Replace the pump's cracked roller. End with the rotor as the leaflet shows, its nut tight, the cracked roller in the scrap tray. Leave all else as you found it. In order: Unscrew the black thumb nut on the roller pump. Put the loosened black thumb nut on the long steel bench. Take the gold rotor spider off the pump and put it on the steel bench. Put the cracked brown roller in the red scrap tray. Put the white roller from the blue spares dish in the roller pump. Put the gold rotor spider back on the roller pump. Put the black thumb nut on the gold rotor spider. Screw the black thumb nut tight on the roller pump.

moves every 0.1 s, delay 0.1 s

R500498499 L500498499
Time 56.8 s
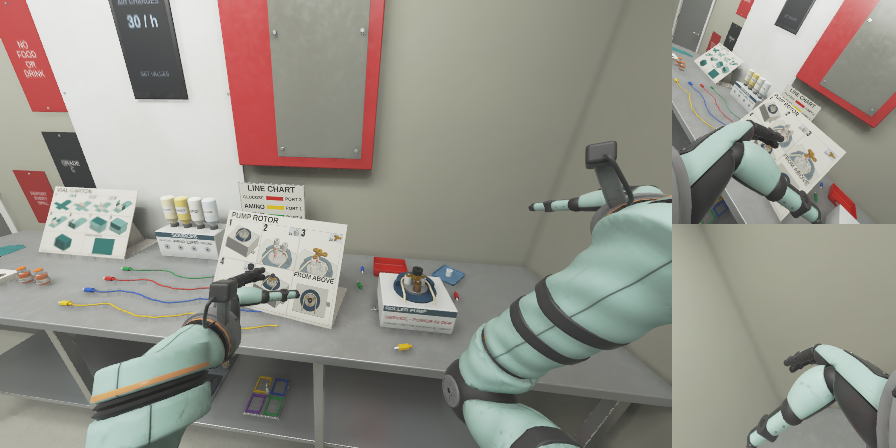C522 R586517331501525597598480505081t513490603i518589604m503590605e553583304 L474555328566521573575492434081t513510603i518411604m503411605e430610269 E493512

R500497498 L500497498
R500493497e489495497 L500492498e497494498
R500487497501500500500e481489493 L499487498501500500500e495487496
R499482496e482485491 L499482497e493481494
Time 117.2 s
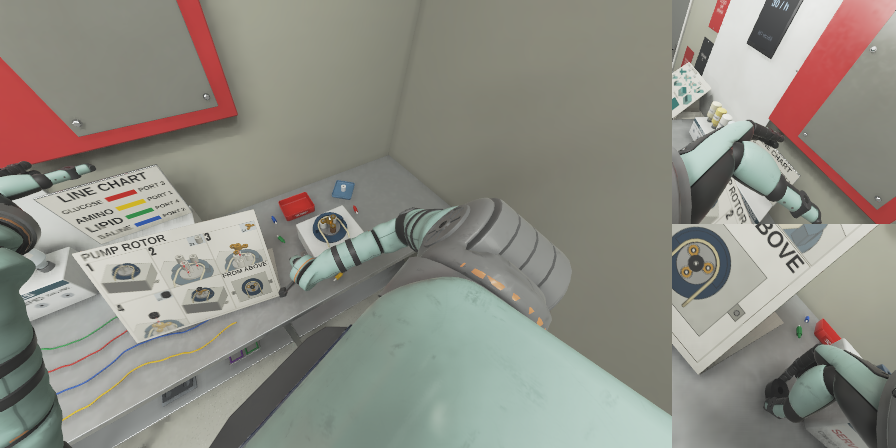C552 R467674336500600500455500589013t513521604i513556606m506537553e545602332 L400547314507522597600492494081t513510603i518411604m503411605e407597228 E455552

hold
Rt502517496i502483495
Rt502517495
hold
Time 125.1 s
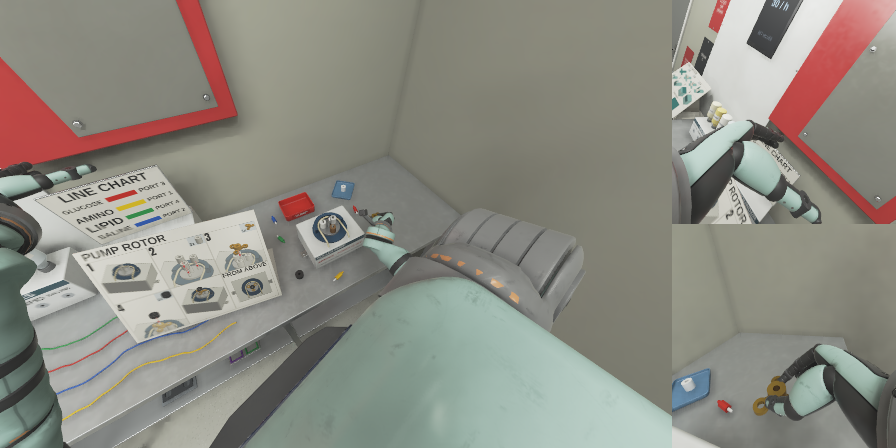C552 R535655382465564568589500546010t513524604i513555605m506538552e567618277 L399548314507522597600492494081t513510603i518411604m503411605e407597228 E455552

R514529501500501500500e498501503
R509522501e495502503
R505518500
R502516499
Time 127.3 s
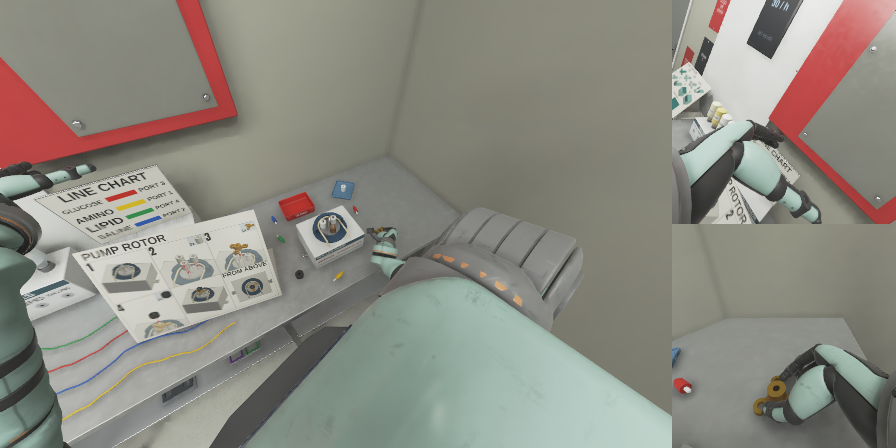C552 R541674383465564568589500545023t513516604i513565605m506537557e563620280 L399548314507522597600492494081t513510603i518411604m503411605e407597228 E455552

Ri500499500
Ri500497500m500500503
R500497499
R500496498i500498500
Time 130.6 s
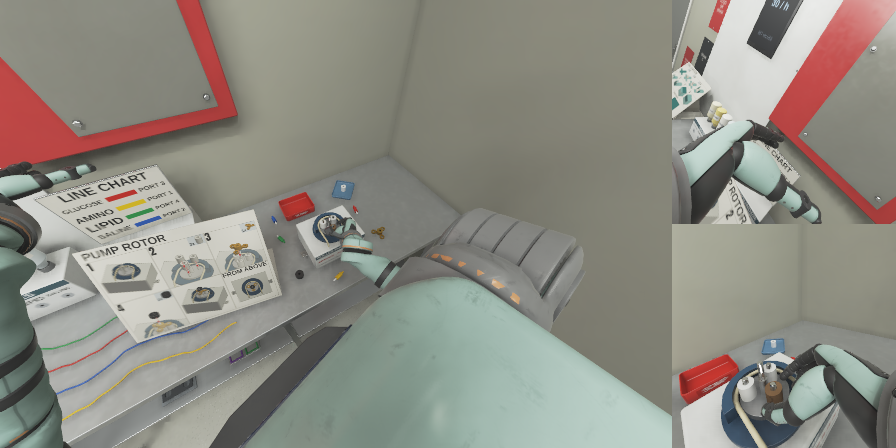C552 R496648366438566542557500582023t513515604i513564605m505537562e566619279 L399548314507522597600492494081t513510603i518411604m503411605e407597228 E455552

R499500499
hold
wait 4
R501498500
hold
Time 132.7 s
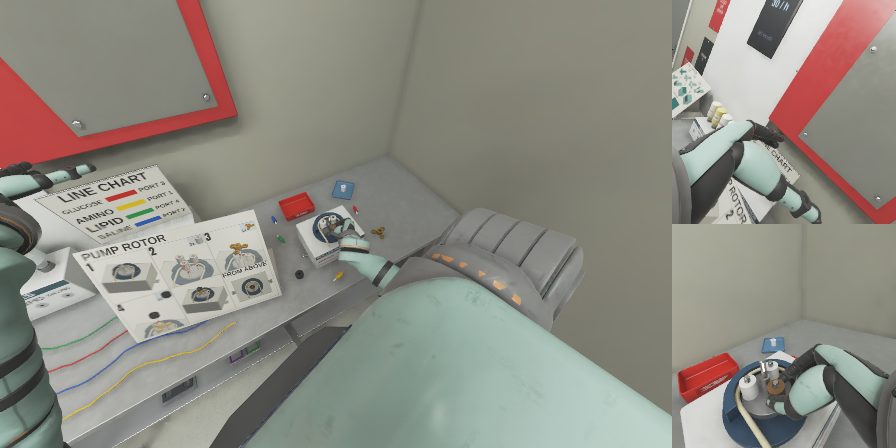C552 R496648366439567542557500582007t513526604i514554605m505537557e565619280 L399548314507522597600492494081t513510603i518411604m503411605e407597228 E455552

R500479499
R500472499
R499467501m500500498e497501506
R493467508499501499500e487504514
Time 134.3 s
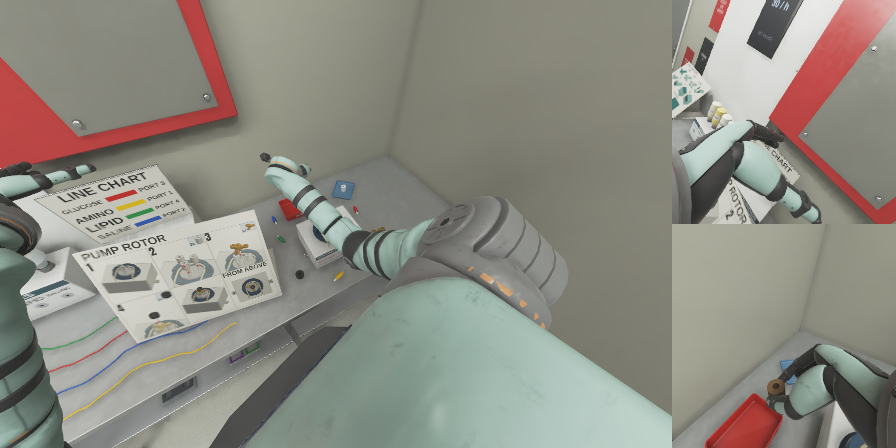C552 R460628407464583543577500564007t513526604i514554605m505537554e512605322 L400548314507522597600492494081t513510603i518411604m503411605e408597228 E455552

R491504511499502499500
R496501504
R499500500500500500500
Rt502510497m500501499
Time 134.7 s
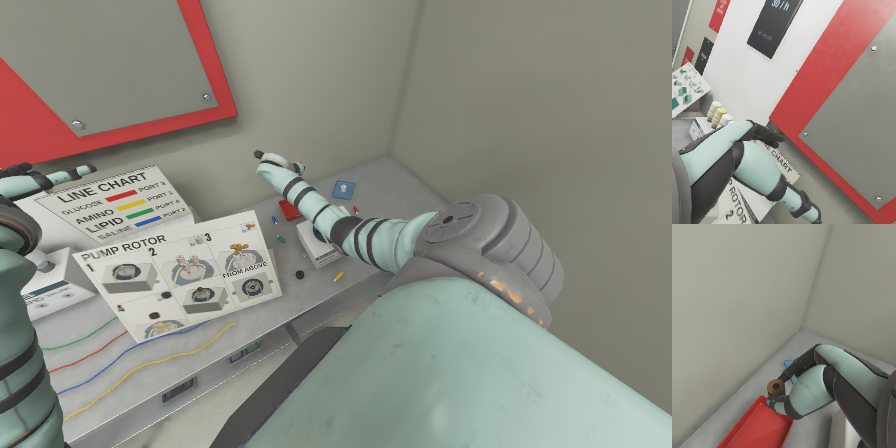C552 R458630410466584542578500562007t513526604i514554605m505537554e508601325 L400548314507522597600492494081t513510603i518411604m503411605e408597228 E455552

hold
hold
R500500500e496501499 L500500499
R500505500e491508494 L500506499e499507500
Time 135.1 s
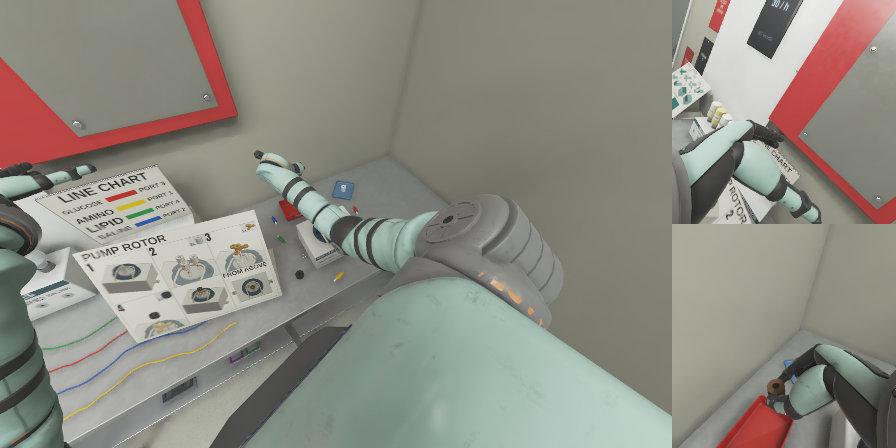C552 R457630411466584542578500562008t514526604i514554605m505538553e507601325 L400548314507521597600492494081t513510603i518411604m503411605e407597228 E455552

R501513499e487516490 L500514499e499515500
R501520498e487521489 L500520498e499521500
R500524498e487522490 L500524498e500524498
R500521499e489521493 L501521499e500523500
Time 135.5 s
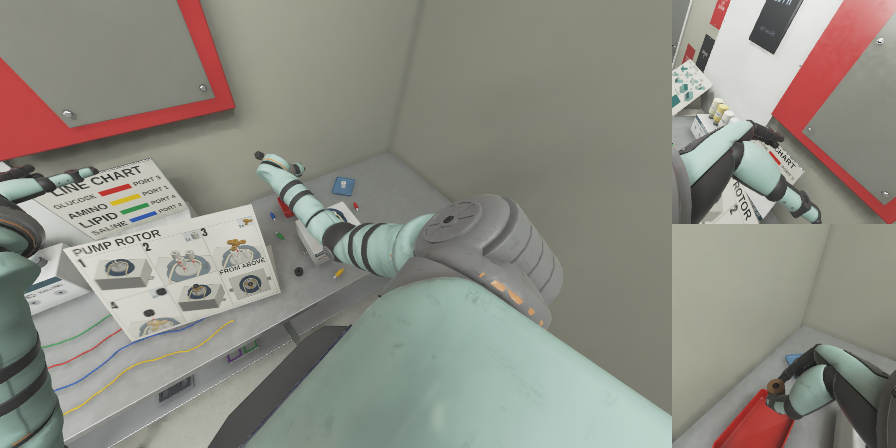C552 R458632410466584542578500562008t514526604i514554605m505538553e502602319 L400550313507522597600492494081t513510603i518411604m503411605e408598227 E455552

R500517499e491520495 L501518500e499520503
R501517499e491520496 L501518499e499520502
R501517499e491520496 L501517499e499520502
R500517498e491519496 L501517499e499520503
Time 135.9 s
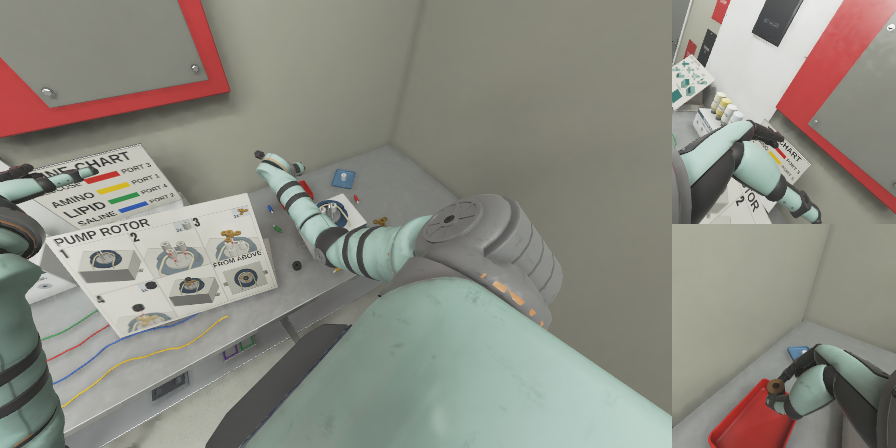C553 R459632409466584542578500562008t514526604i514554605m505538553e500602316 L401550313507522597600492494081t513510603i518411604m503411605e409598226 E455552

R501516499e491519496 L501516498e499520503
R501516499e490519496 L500516498e498520504
R500514499e488519495 L500514499e498519506
R500508499e486515494 L501509499e498515508
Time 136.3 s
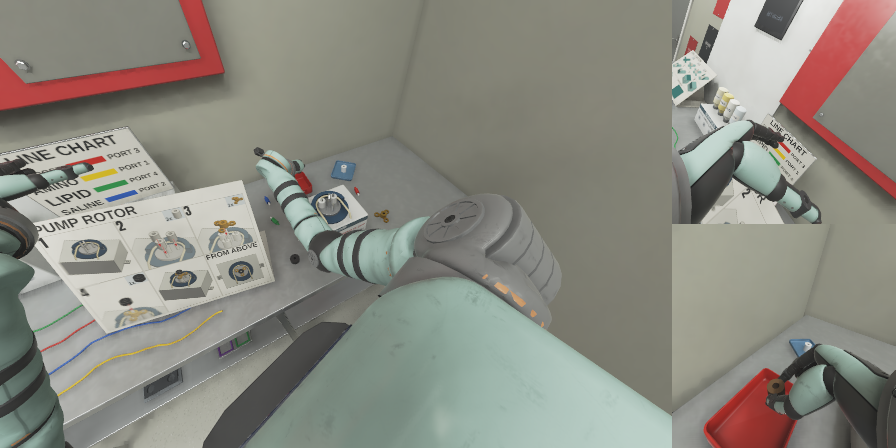C553 R461630408466584542578500562008t514526604i514554605m505538553e497602311 L403548311507522597600492494081t513510603i518411604m503411605e410598227 E455552

Re489506495 L502502498e498507505
hold
hold
hold
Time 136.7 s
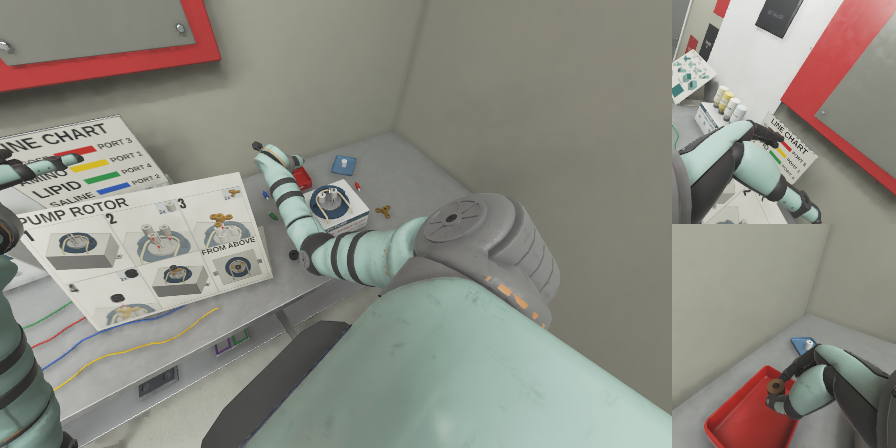C553 R461628407466584542578500562008t514526604i514554605m505538553e495602309 L404546310507521597600492494081t513510603i518411604m503411605e410597228 E455552

hold
R500506501
R499514502e509501509
R499519503e510501511
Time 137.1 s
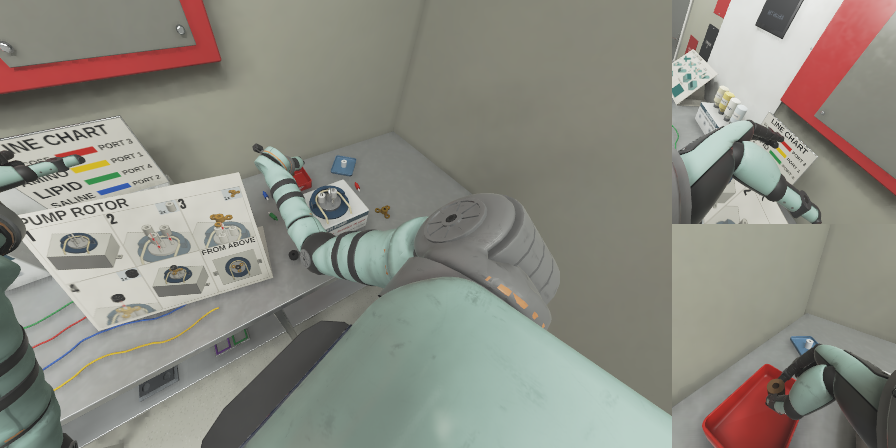C553 R461632408467584542578500562008t514526604i514554605m505538553e497602311 L403547310507521597600492494081t513510603i518411604m503411605e410597228 E455552

R500520504e506499510
R500518502
R500514501
R500510500
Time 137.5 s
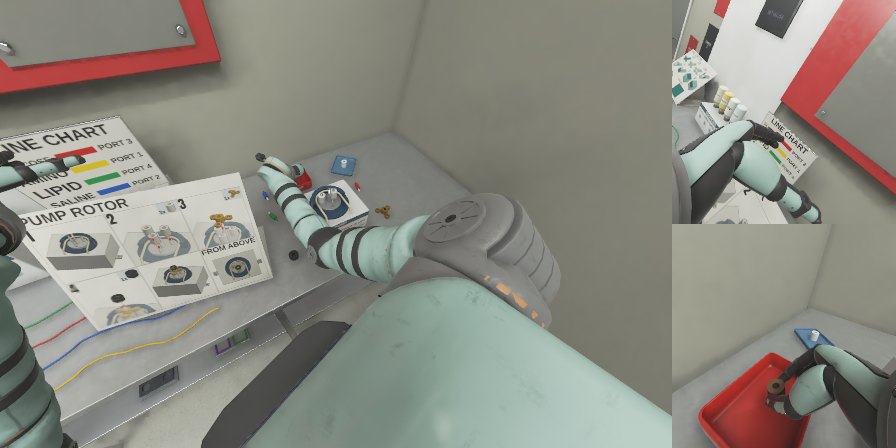C553 R460640409466584542578500562008t514526604i514554605m505538553e499602314 L404546310507522597600492494081t513510603i518411604m503411605e410597228 E455552

R501507499500501500500
R501504499
R500501499
hold
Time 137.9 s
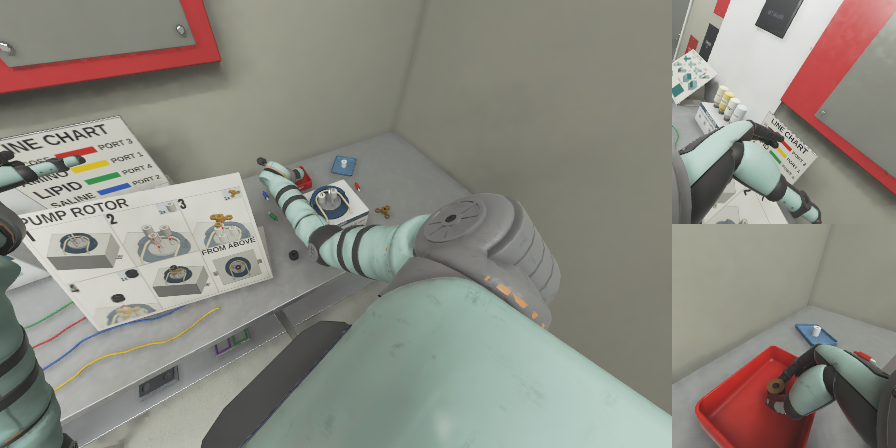C553 R460643409467584543579500561008t514526604i514554605m505538553e499601314 L404546310507521597600492494081t513510603i518411604m503411605e410597228 E455552

hold
R501499499t501507498i500492498
Rt500502499i500497499
Rt500499500i500501500
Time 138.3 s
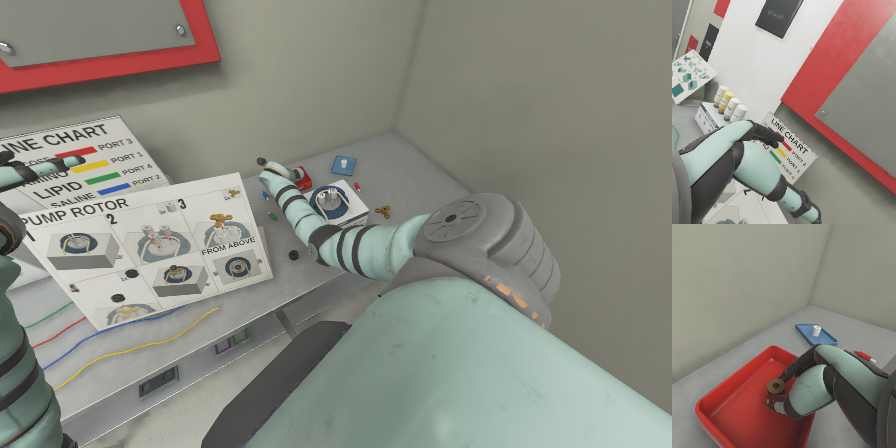C553 R460643409467584543579500561008t514525604i513554605m505538553e499601315 L403547310507521597600492494081t513510603i518411604m503411605e410597228 E455552

Rt500499500
Rt500499500i501502500
Rt500498500i500502500
Rt500496500i500504500
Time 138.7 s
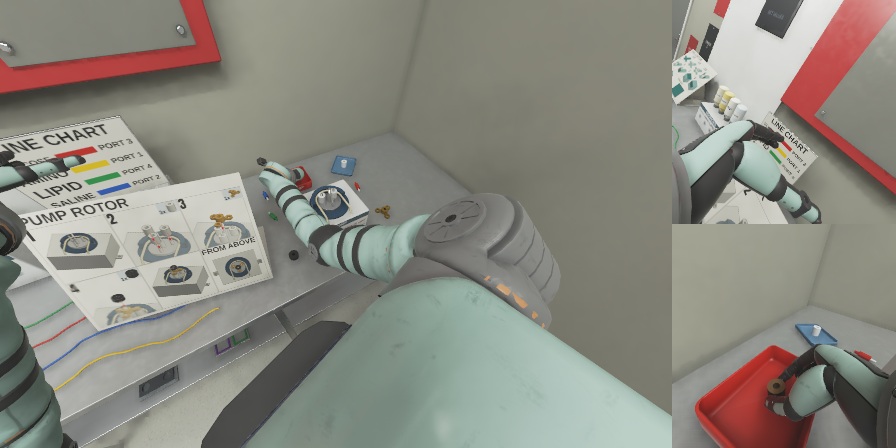C553 R460643409467584543579500561011t514523604i514556605m505538553e499601314 L403547310507521597600492494081t513510603i518411604m503411605e410597228 E455552

Ri500503500
Rt500496500i500502500m500499504
Rt499497500i499502500m500500505
Rm500500505
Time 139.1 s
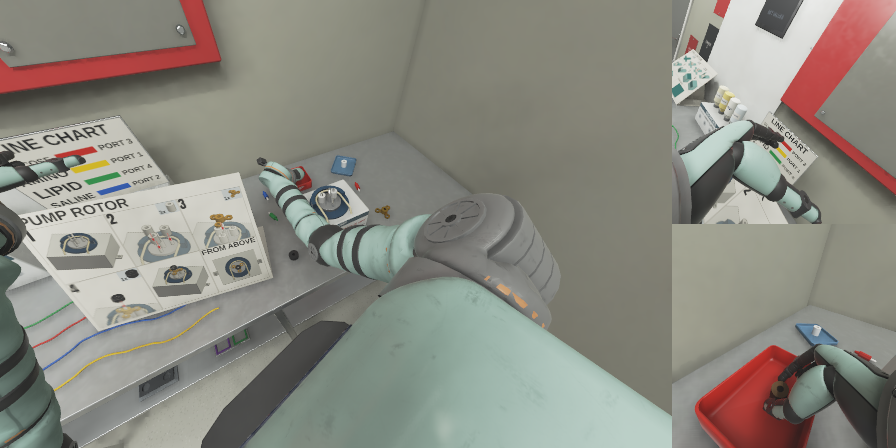C553 R460643409467584543579500561017t513519604i514559605m505537556e499601314 L404547310507521597600492494081t513510603i518411604m503411605e410597228 E455552

Rm500500505
Rm500499504
Rm500500502
R501496499m500500502
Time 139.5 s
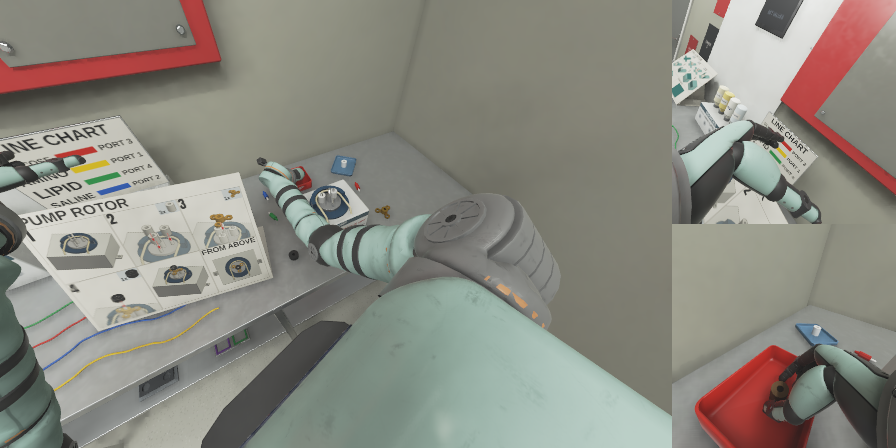C553 R460643409467584543579500561018t513518604i513560605m505537561e499601314 L404547310507521597600492494081t513510603i518411604m503411605e410597228 E455552

R502488497
R503480496
R506472496501499500500
R510468498
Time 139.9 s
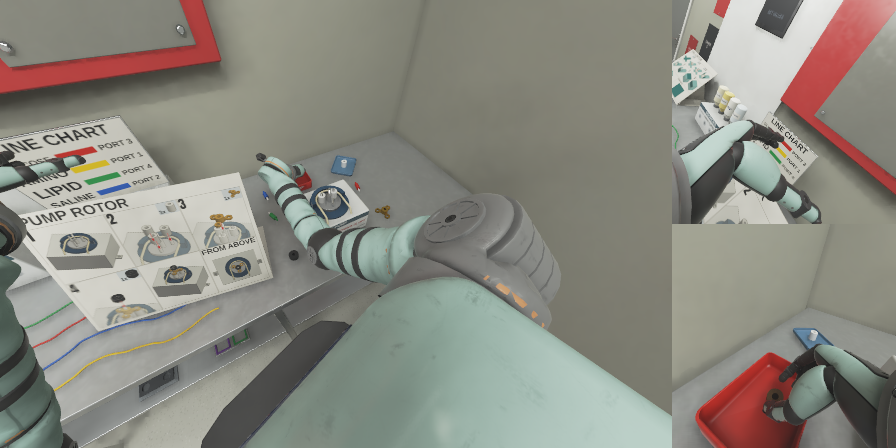C553 R462635408466584543578500562018t513518604i513560605m505537562e498603311 L404547310507521597600492494081t513510603i518411604m503411605e410597227 E455552

R520470505501497502500
R531473513502494503500
R538474518504493503500e523508510
R542475520504493503500e528507514
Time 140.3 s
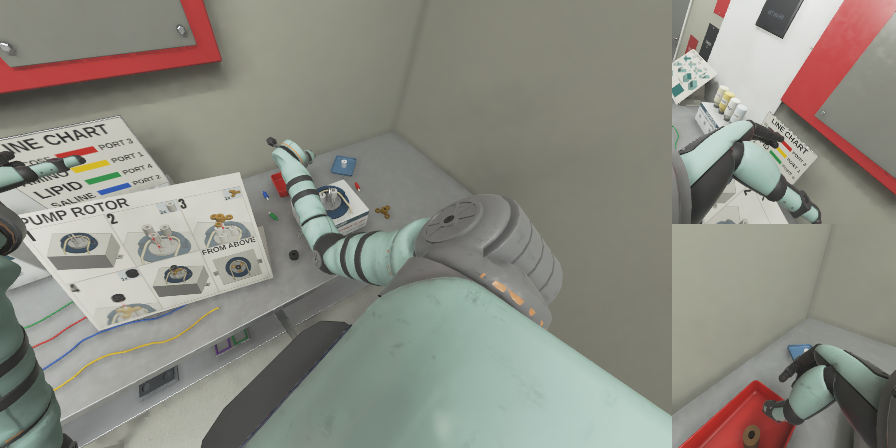C553 R474623414460581543574501568018t513518604i513561605m505537562e504606313 L404547310507521597600492494081t513510603i518411604m503411605e410597228 E455552

R546480522504493504500e540507519
R547487522504492504500e548507521
R547498522504491504500e548504517
R546510521504492504500e545502512
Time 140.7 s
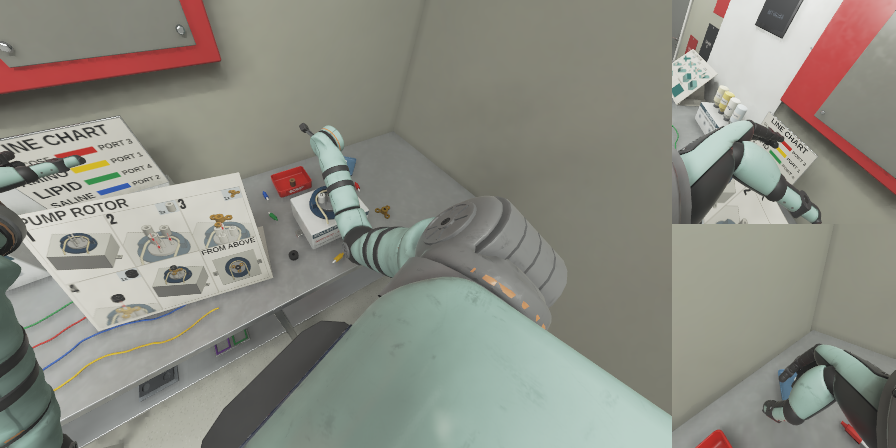C553 R493618424451576541565500576018t513518604i513561605m505537562e523608321 L403547310507522597600492494081t513510603i518411604m503411605e410597227 E455552

R543519520503493505500
R539526518503493504500
R533528515503494503500
R526527511503495503500
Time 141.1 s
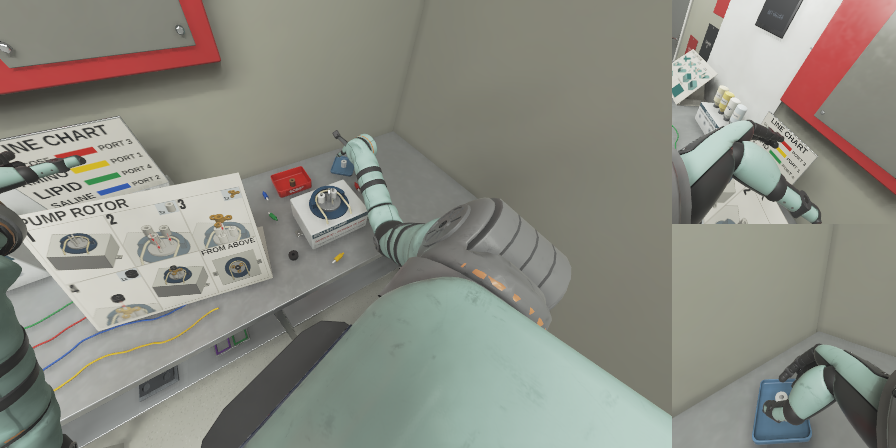C553 R509629433442572539556500583018t513518604i513561605m505537562e539607325 L403547310507522597600492494081t513510603i518411604m503411605e410597227 E455552

R519520507502497502500
R513513504501499501500
R506506501
R502502499
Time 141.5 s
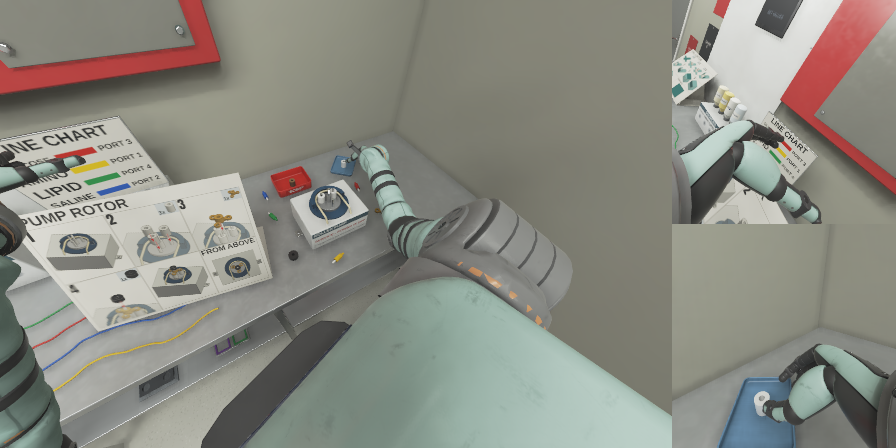C553 R515636436439570538554500584018t513518604i513561605m505537562e544606326 L403547310507522597600492494081t513510603i518411604m503411605e410597227 E455552

hold
hold
R500498499500499500500
hold
hold
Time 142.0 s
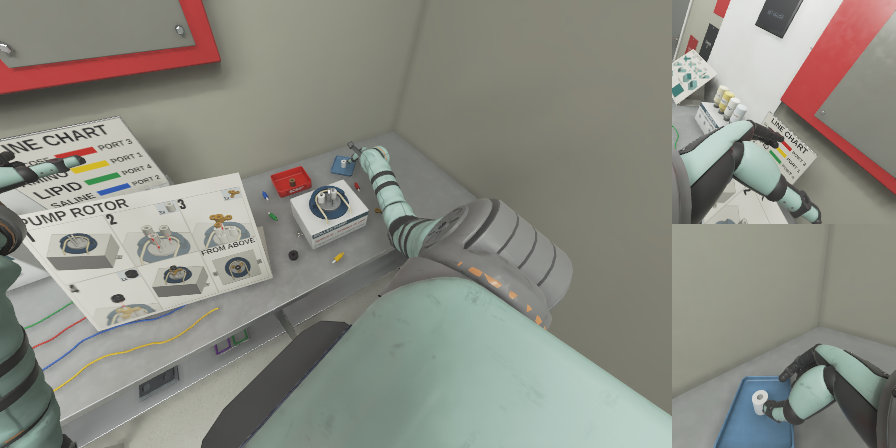C553 R515636436439570538553500585018t513518604i513561605m505537562e545606327 L403547310507522597600492494081t513510603i518411604m503411605e410597227 E455552

hold
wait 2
R499498498
hold
hold
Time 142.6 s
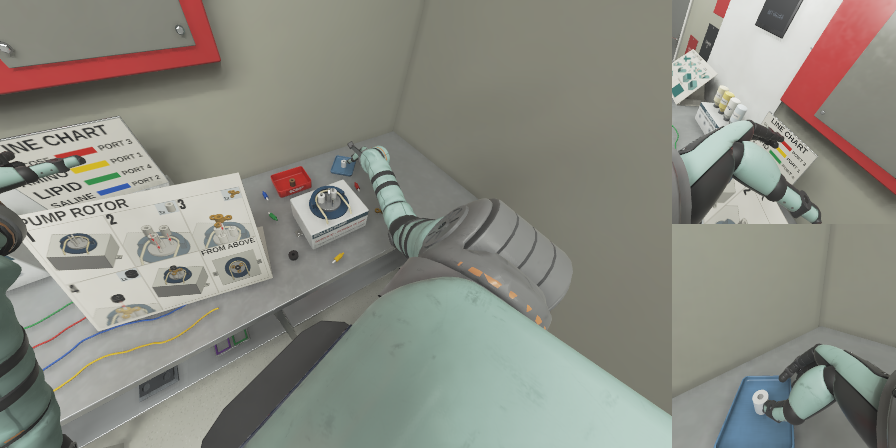C553 R515636436439570538553500585018t513518604i513561605m505537562e545606326 L403547310507522597600492494081t513510603i518411604m503411605e410597227 E455552

hold
R496502500
R492507502
R490510504
R490511504
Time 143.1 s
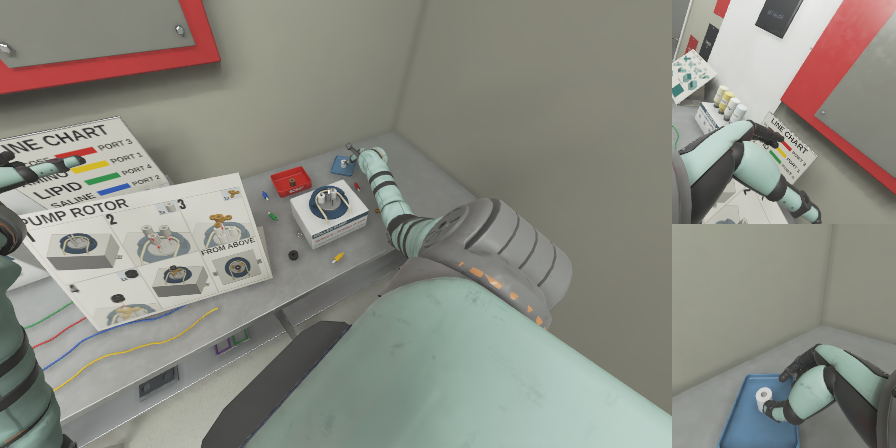C553 R513639437439570538553500585018t513518604i513561605m505537562e542605328 L403547310507522597600492494081t513510603i518411604m503411605e410597227 E455552

R492508503
R494506501
R497502500 L500498498
R499500499
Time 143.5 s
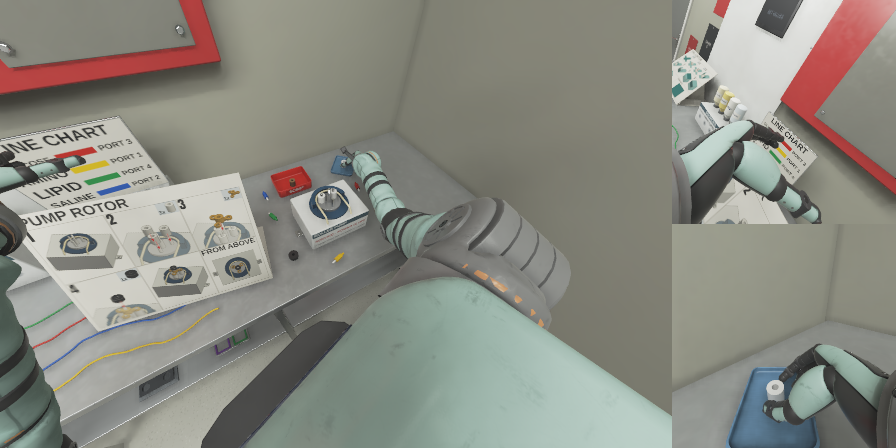C553 R509643439439570538553500585018t513518604i513561605m505537562e539603330 L403547310507522597600492494081t513510603i518411604m503411605e410597227 E455552

hold
hold
hold
Rt500504500i500495500
Ri500491500
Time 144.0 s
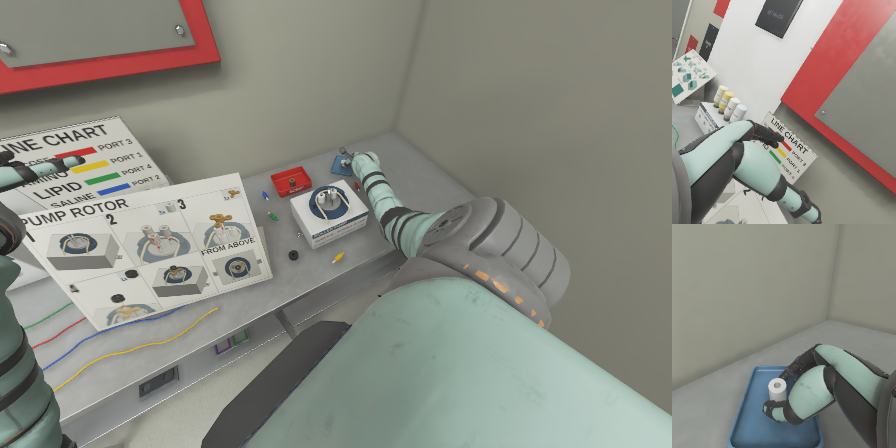C553 R509644439439570538553500585017t513519604i513560605m505537562e539603330 L403547310507522597600492494081t513510603i518411604m503411605e410597227 E455552

Rt500504500i500496500
Rt500504500i500496500
Ri500497500
Rt500503500
Rt500501500i500498500
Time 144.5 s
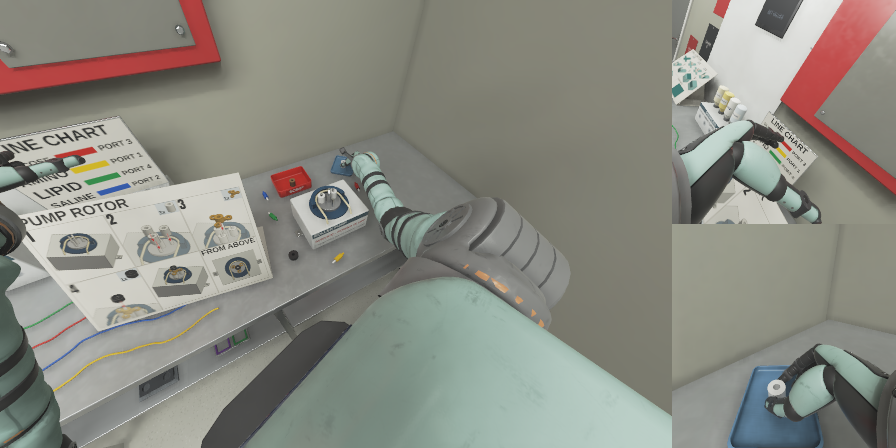C553 R509644439439570538553500585010t513523604i513554605m505537562e539603330 L403547310507522597600492494081t513510603i518411604m503411605e410597227 E455552

Rt500505499i501494498m500500499
Rt501510497i502490496m500500497
Rt501511497i502489496
R500497499t501513497i502489497m500500497
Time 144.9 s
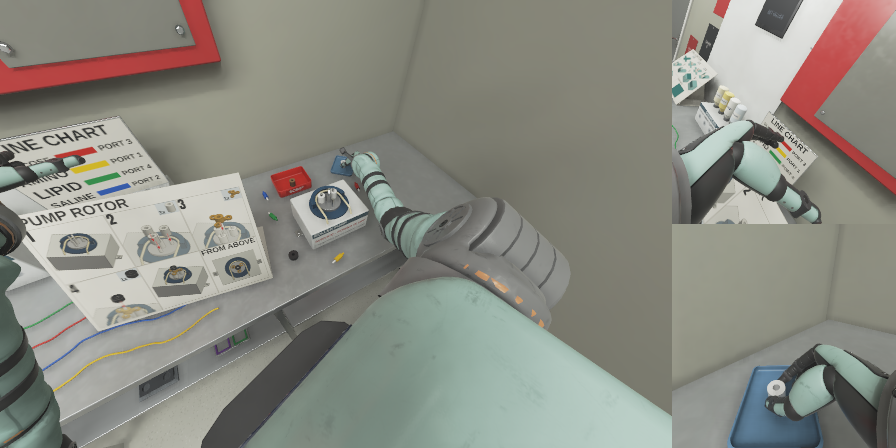C553 R509644439439570538553500585008t513524604i513552605m505537560e539603330 L403547310507522597600492494081t513510603i518411604m503411605e410597227 E455552

R500495499t501512497m500500497
R500493498
R500490498m500500497
R500487498
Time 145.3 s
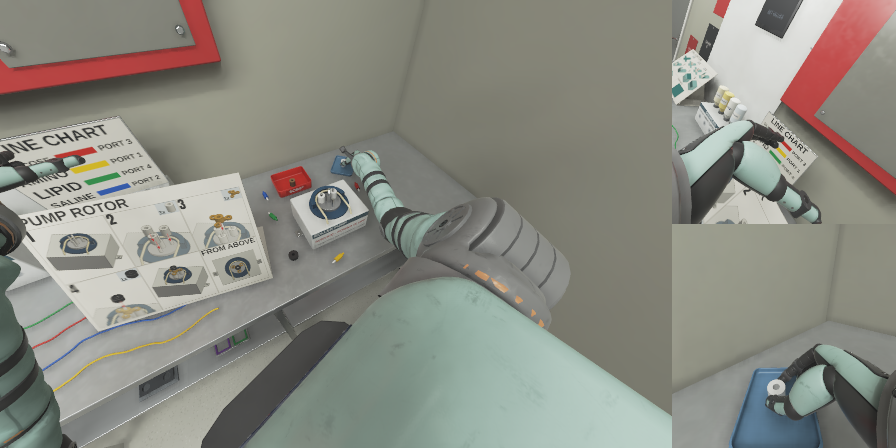C553 R509641439439570538553500585008t513525604i514552605m505537556e539603330 L403547310507522597600492494081t513510603i518411604m503411605e410597227 E455552

R500485498
R501488498m500500498
R501494499501500500500
R500497499
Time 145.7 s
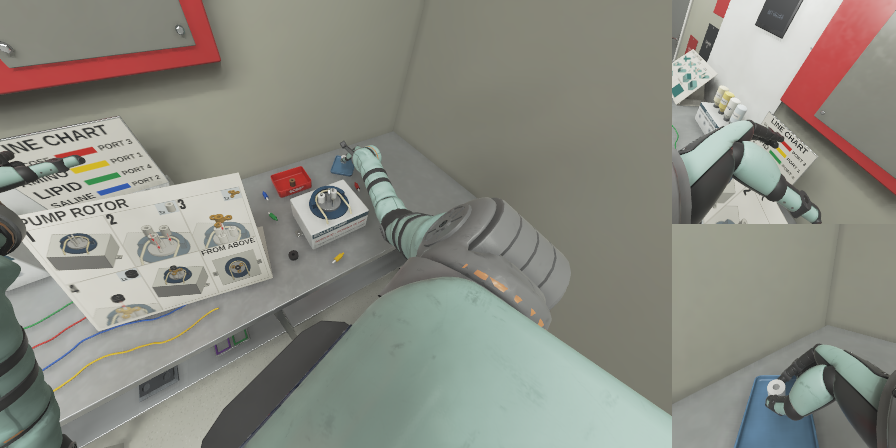C553 R509638439439570538553500585008t513525604i514552605m506537554e540604329 L403547310507522597600492494081t513510603i518411604m503411605e410597227 E455552

hold
hold
R500496498 L500496498
R500490499e497491501 L501490498e500492499
R500482499e495482501 L501483497e501484497
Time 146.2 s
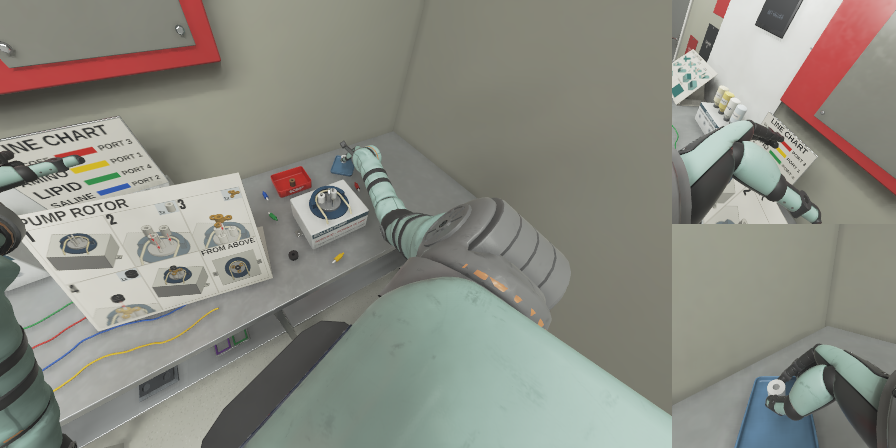C553 R509637439439570538553500585008t513525604i514552605m506537554e539603329 L403546310507522597600492494081t513510603i518411604m503411605e410596228 E455552

R499475498e494476500 L501477497e501478496
R500472497e494476500 L500473497e501475499
R500473498e495476500 L500474498e500475499
R500478499e496476501 L499479499e500478497
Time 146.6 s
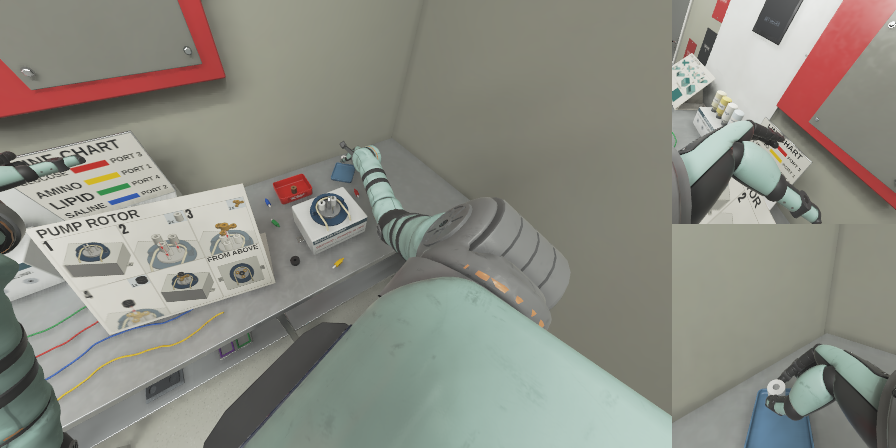C553 R507635440439569538553499585008t513525604i514552605m506537554e536602331 L402545312507521597600492494081t513510603i518411604m503411605e408595229 E455552

R499480499e496477501 L499480499e500479496
R500480499e497477501 L500480499e500480496
R500480498e497477500 L500481498e500480496
R500479498e496478500 L500480498e500480497
